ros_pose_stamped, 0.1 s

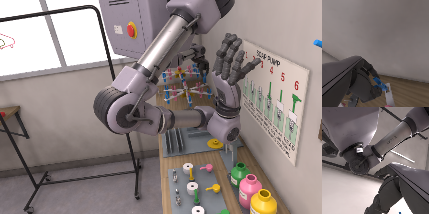R 70 -301 593, 60 -28 75, -75 12 65, 96, tips 15 -12 123, 26 105 124, 5 106 125, -16 106 122, -40 102 103. L 638 396 230, 0 0 -100, -99 -17 0, 9, tips 15 -30 124, 22 -63 125, 5 -45 62, -12 -43 56, -28 -39 51. Base. Camera -421 -644 747, 49 75 -44, 79 -60 -14
right_pose: {position: {x: 0.0701, y: -0.3015, z: 0.5926}, orientation: {x: 0.319, y: 0.158, z: 0.580, w: 0.732}}
right_gripper: {position: 0.0960}
right_thumb: {thumb_x: 0.0150, thumb_y: -0.0121, thumb_z: 0.1231}
right_index: {index_x: 0.0259, index_y: 0.1055, index_z: 0.1244}
right_middle: {middle_x: 0.0050, middle_y: 0.1064, middle_z: 0.1253}
right_ring: {ring_x: -0.0161, ring_y: 0.1062, ring_z: 0.1217}
right_little: {little_x: -0.0397, little_y: 0.1020, little_z: 0.1032}
left_pose: {position: {x: 0.6377, y: 0.3955, z: 0.2301}, orientation: {x: -0.765, y: 0.644, z: 0.002, w: 0.001}}
left_gripper: {position: 0.0090}
left_thumb: {thumb_x: 0.0146, thumb_y: -0.0299, thumb_z: 0.1239}
left_index: {index_x: 0.0219, index_y: -0.0631, index_z: 0.1250}
left_middle: {middle_x: 0.0050, middle_y: -0.0447, middle_z: 0.0625}
left_ring: {ring_x: -0.0118, ring_y: -0.0425, ring_z: 0.0555}
left_little: {little_x: -0.0276, little_y: -0.0394, little_z: 0.0514}
base: {forward: 0.0000, left: 0.0000, turn_left: 0.000}

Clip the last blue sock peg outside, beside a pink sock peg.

right_pose: {position: {x: 0.0702, y: -0.3014, z: 0.5924}, orientation: {x: 0.319, y: 0.158, z: 0.580, w: 0.733}}
right_thumb: {thumb_x: 0.0150, thumb_y: -0.0120, thumb_z: 0.1231}
right_index: {index_x: 0.0259, index_y: 0.1054, index_z: 0.1244}
right_middle: {middle_x: 0.0050, middle_y: 0.1063, middle_z: 0.1253}
right_ring: {ring_x: -0.0161, ring_y: 0.1062, ring_z: 0.1218}
left_pose: {position: {x: 0.6372, y: 0.3962, z: 0.2291}, orientation: {x: -0.765, y: 0.644, z: 0.002, w: 0.003}}
left_gripper: {position: 0.0000}
left_thumb: {thumb_x: 0.0167, thumb_y: -0.0403, thumb_z: 0.1215}
left_index: {index_x: 0.0210, index_y: -0.0529, index_z: 0.1217}
left_middle: {middle_x: 0.0050, middle_y: -0.0443, middle_z: 0.0627}
left_ring: {ring_x: -0.0116, ring_y: -0.0426, ring_z: 0.0554}
left_little: {little_x: -0.0274, little_y: -0.0395, little_z: 0.0513}
base: {forward: -0.0003, left: 0.0000, turn_left: 0.000}
